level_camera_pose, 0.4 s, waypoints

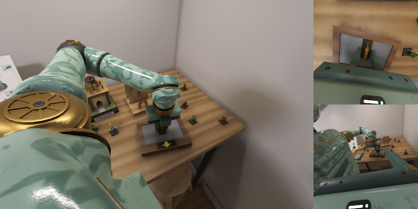R 295 185 -38, -72 7 69, 70 12 71, 110. L 18 441 344, -3 99 16, 97 -1 23, 28. Base. Head 55 43. Camera 1330, 0 68 73, 100 0 0
R574546241428507569570512571110 L505610336497599516597499523028 B500500500 E500500

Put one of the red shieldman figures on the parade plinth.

R574546240428507569570511571110 L505607336
